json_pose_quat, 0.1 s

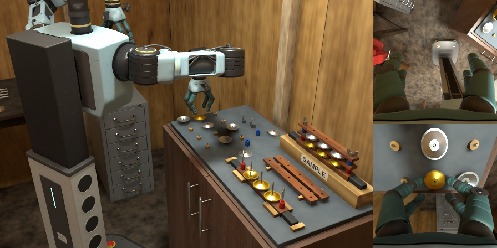R 478 -142 70, 0 0 -100, -86 50 0, 40, tips 19 -28 131, 19 29 131, -19 28 131, -19 -28 131. L 362 173 332, 0 0 -100, 0 -100 0, 112, tips 19 66 131, 19 -66 131, -19 -66 131, -19 66 131. Base. Camera -776 -1010 831, 70 53 -48, 59 -81 -2
{"right": {"position": [0.478, -0.142, 0.070], "rotation": [0.000, 0.499, -0.867, 0.002], "gripper": 0.040, "thumb": [0.019, -0.028, 0.131], "index": [0.019, 0.029, 0.131], "middle": [-0.019, 0.028, 0.131], "ring": [-0.019, -0.028, 0.131]}, "left": {"position": [0.362, 0.173, 0.332], "rotation": [0.000, -1.000, 0.000, 0.001], "gripper": 0.112, "thumb": [0.019, 0.066, 0.131], "index": [0.019, -0.066, 0.131], "middle": [-0.019, -0.066, 0.131], "ring": [-0.019, 0.066, 0.131]}, "base": [0.000, 0.000, 0.000]}

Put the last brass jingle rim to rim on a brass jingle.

{"right": {"position": [0.479, -0.142, 0.046], "rotation": [0.000, 0.499, -0.867, 0.001]}, "left": {"rotation": [0.001, -1.000, 0.000, 0.001]}}
